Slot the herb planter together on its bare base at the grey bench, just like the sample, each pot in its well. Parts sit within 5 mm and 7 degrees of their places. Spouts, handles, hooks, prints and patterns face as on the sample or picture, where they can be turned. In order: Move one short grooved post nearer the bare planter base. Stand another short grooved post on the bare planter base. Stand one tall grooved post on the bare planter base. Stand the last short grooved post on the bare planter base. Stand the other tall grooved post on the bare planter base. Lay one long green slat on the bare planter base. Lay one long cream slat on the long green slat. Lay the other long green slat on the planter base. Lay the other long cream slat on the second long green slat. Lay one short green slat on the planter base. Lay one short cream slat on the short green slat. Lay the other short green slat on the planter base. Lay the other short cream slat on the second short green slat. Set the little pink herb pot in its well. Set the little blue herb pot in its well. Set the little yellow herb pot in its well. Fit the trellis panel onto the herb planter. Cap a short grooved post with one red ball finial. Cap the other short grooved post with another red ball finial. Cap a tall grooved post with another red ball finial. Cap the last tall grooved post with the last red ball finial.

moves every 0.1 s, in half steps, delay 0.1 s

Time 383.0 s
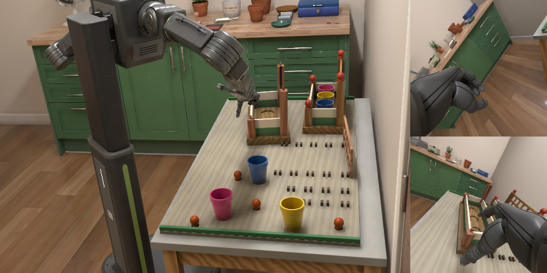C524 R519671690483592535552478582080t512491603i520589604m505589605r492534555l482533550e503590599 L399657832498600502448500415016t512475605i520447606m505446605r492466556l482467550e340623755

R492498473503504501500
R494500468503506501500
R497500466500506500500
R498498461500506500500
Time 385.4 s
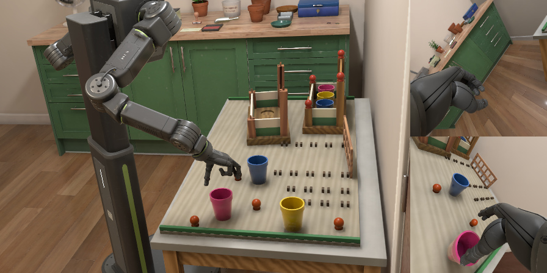C524 R494687586500600502595499530080t512491603i520589604m505589605r492534555l482533550e414617612 L399657832498600502448501415016t512475605i520447606m505446605r492466556l482467550e340623755

R498506481
hold
hold
hold
hold
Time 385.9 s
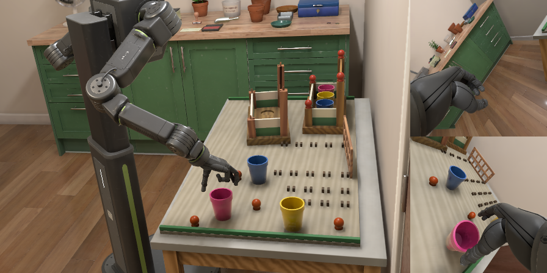C524 R493687584500600501596500528080t512491603i520589604m505589605r492534555l482533550e414617612 L399657832498600502448501415016t512475605i520447606m505446605r492466556l482467550e340623755

hold
R503500503
R506502504
R506502504
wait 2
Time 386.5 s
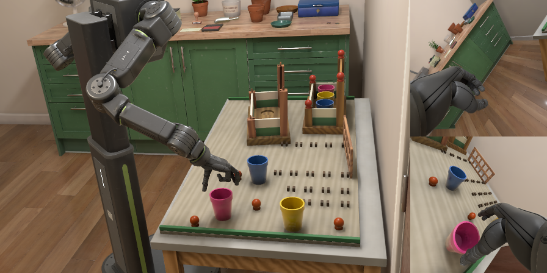C524 R494688584500600501596500528080t512491603i520589604m505589605r492534555l482533550e415617612 L399657832498600502448501415016t512475605i520447606m505446605r492466556l482467550e340623755

hold
hold
R503500501
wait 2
R502518504
R503538505498500501500
R502548504
R502544504
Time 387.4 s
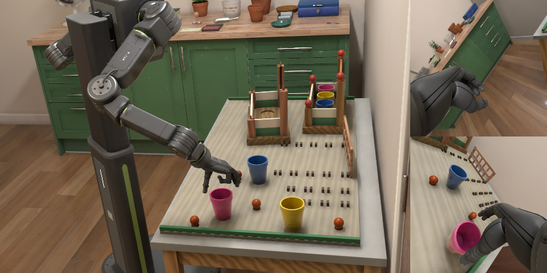C524 R494691584500600500596500529080t512491603i520589604m505589605r492534555l482533550e416619612 L399657832498600502448501415016t512475605i520447606m505446605r492466556l482467550e340623755

R501528502
hold
hold
hold
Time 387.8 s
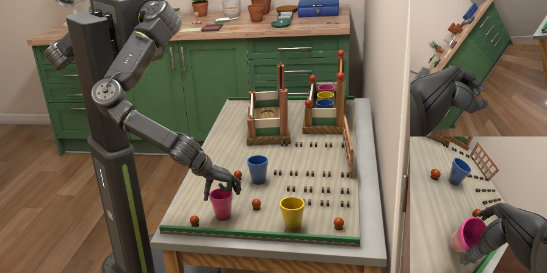C524 R494696585500600500596500528080t512491603i520589604m505589605r492534555l482533550e417622613 L399657832498600502448501415016t512475605i520447606m505446605r492466556l482467550e340623755

hold
hold
hold
R500500500
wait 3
Rt502508501i498499500m498495500
Ri498498500m498491501
Rt502508501i498497501m498491501
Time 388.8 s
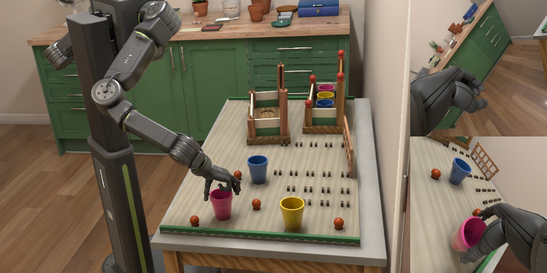C524 R494696585500600500596500528076t514497604i519587605m504584606r492534555l482533550e417622613 L399657832498600502448501415016t512475605i520447606m505446605r492466556l482467550e340623755

Rt501505500i499496501m499491500
hold
Rt501503500i500499500m500496499
Rt500503500i500499500m501496499
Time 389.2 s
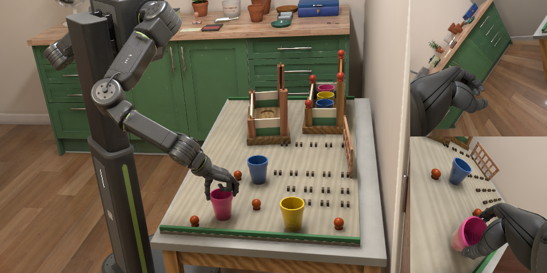C524 R494696585500600500596500529067t515500604i518583606m503577606r492534555l482533550e417622613 L399657832498600502448501415016t512475605i520447606m505446605r492466556l482467550e340623755

Rt500504500i500498500m501495499
Rt500506500m501494499
Rt499507500i500498500m501493499
Ri500497500m500492499
Rt498508501
hold
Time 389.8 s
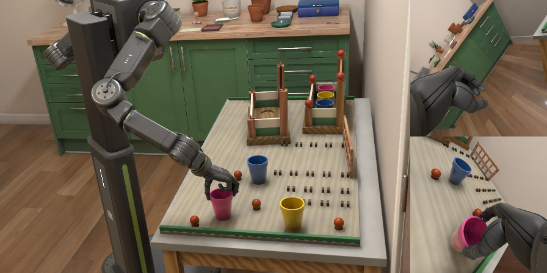C524 R494697585500600500596500528063t515501604i518579606m504575605r492534555l482533550e417622613 L399657832498600502448501415016t512475605i520447606m505446605r492466556l482467550e340623755

R502494499
R502480499
R501462502
R501450502
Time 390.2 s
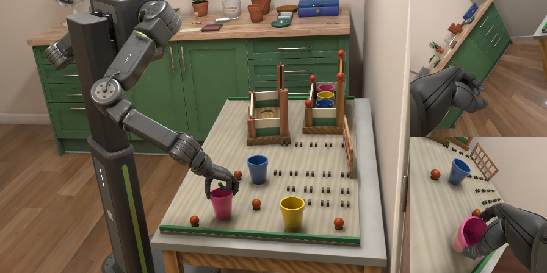C524 R494694585500600500596500529063t514501605i518579606m503575605r492534555l482533550e416620612 L399657832498600502448501415016t512475605i520447606m505446605r492466556l482467550e340623755

R501444502
R503460501
hold
hold
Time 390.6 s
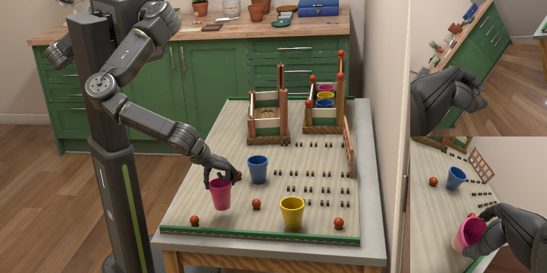C524 R494686585500600500596500528063t514501605i518579606m503575605r492534555l482533550e414616611 L399657832498600502448501415016t512475605i520447606m505446605r492466556l482467550e340623755

hold
R505480515e492510515
R512460534e484514527
R519436560e479524541
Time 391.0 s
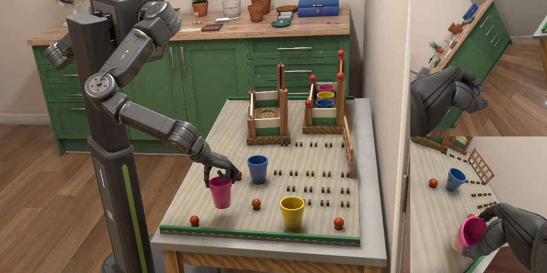C524 R494685586500600500596500529063t514501605i518579606m503575605r492534555l482533550e414616612 L399657831498600502448501415016t512475605i520447606m505446605r492466556l482467550e340623755

R523422578500498500500e482532548
R528420593500494500500e490540549
R530426603500488500500e499538540
R533436610500480500500e507524521
